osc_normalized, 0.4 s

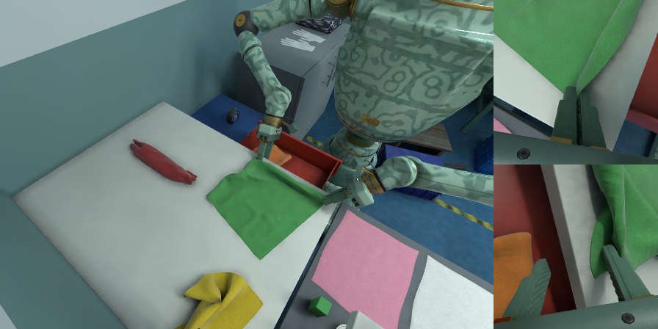R 395 -241 775, 58 19 -80, 80 4 59, 57. L 433 19 811, 45 -54 -71, -89 -29 -34, 2. Base. Camera 854 4 1405, -50 -34 -79, -61 79 4

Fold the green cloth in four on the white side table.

[-0.013, -0.056, 0.000, 0.001, -0.017, -0.010, -0.03, 0.000, 0.000, 0.000, 0.000, 0.000, 0.000, 0.95, 0.000, 0.000, 0.000]
